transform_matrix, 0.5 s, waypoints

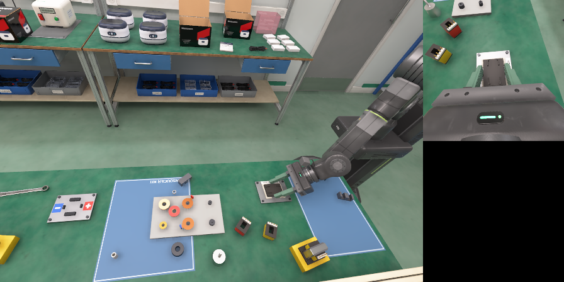R 701 312 31, 74 1 -68, 1 -100 0, 49. Base. Camera 1052 646 687, -15 -66 -74, -99 11 10
matrix: 0.677 0.011 0.736 0.701 0.010 -1.000 0.006 0.312 0.736 0.003 -0.677 0.031; gripper: 0.049
base: 0.000 0.000 0.000

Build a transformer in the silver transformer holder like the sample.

matrix: 0.676 0.010 0.737 0.701 0.007 -1.000 0.007 0.312 0.737 0.000 -0.676 0.026; gripper: 0.063
